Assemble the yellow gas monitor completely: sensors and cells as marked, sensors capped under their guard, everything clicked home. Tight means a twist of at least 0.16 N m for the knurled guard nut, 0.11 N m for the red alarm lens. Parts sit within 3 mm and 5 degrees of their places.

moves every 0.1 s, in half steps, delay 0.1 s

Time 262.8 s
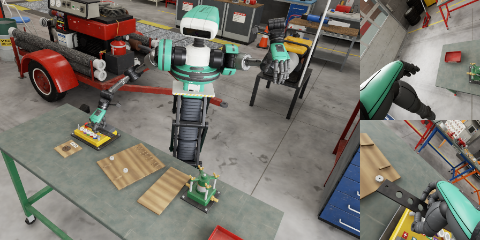C533 R393746583501600501449502414018t517525607i518569608m506545563r490543556l478542551e431696685 L610616528500600500488500599096t515512623i521394624m504394625r487393622l472396602e634630603

R424504548502506499500
R434514542500506500500
R447520533501504502500
R468524522
R483520511500502500500
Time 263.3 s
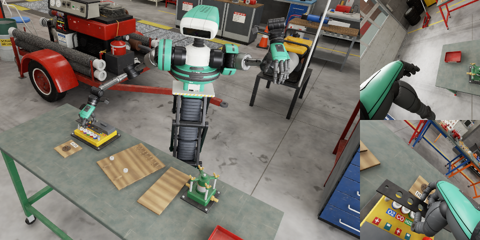C533 R376748593502600502445503416018t517525607i518569608m506545563r490543556l478542551e430694687 L610616528500600500488500599096t515512623i521394624m504394625r487393622l472396602e634630603

R496514505500502500500
hold
hold
hold
R498508501497502499500
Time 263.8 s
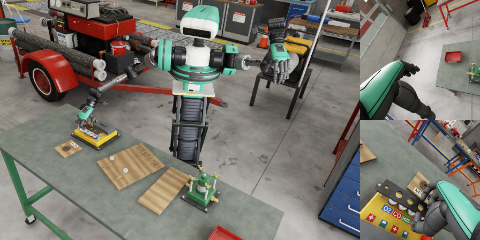C533 R374751594502600502444503417018t517525607i518569608m506545563r490543556l478542551e430694686 L610616528500600500488500599096t515512623i521394624m504394625r487393622l472396602e634630603

R496516502494502497500
R498520501494502497500
R500518500495500498500
R501512502497500499500
hold
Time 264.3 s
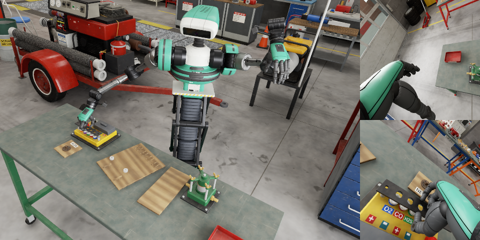C533 R374755595504600498444500417018t517525607i518569608m506545563r490543556l478542551e431696686 L610616528500600500488500599096t515512623i521394624m504394625r487393622l472396602e634630603

R500498500
hold
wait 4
R500498500497500499500
hold
hold
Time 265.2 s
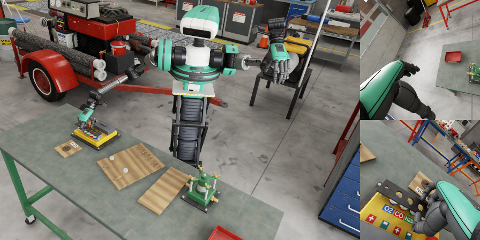C533 R374755594504600496443499418018t517525607i518569608m506545563r490543556l478542551e432696686 L610616528500600500488500599096t515512623i521394624m504394625r487393622l472396602e634630603

R500502500501500502500
R500506500
R500506500
R500506500
R500508500498500501500
